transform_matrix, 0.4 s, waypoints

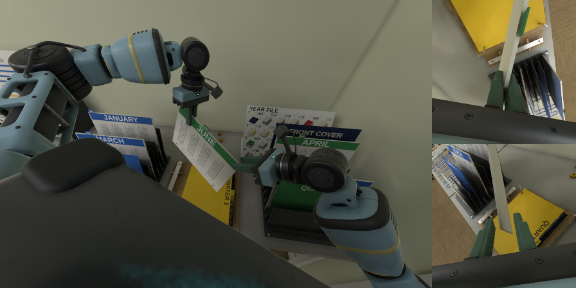R 385 118 315, 8 84 -54, 97 -20 -17, 30. L 436 336 356, -15 9 -98, -96 21 16, 5. Base. Head 30 45. Camera 103 41 681, 61 35 -71, 50 -87 0
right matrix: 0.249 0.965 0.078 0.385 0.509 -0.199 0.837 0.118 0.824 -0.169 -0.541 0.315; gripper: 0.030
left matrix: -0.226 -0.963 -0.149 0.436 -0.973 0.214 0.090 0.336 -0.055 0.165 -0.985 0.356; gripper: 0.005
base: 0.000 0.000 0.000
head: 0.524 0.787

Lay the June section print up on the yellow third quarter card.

right matrix: 0.251 0.965 0.079 0.386 0.506 -0.200 0.839 0.163 0.825 -0.170 -0.538 0.287
left matrix: -0.212 -0.966 -0.150 0.436 -0.976 0.202 0.080 0.335 -0.047 0.163 -0.985 0.357; gripper: 0.000
